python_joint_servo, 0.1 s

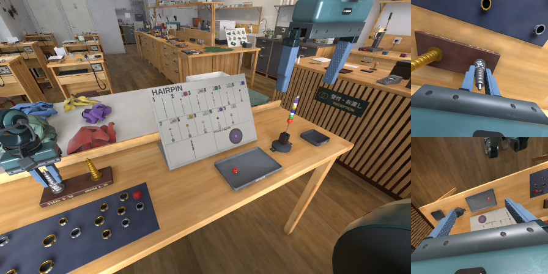R joints -6 128 33 102 -47 102 -150, 347 -332 371, 0 0 -100, 0 100 0, 110. L joints 96 31 -114 55 -74 77 -150, 607 283 59, 1 1 -100, -15 99 1, 22. Torso joints 385. Base. Camera 111 -32 476, 76 -29 -59, -36 -93 0
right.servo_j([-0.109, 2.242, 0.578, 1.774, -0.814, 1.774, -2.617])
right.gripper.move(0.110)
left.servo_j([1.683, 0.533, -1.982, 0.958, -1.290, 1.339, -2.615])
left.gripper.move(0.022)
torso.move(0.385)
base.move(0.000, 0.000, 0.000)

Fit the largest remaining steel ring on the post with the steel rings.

left.servo_j([1.682, 0.534, -1.982, 0.959, -1.290, 1.337, -2.614])
left.gripper.move(0.032)
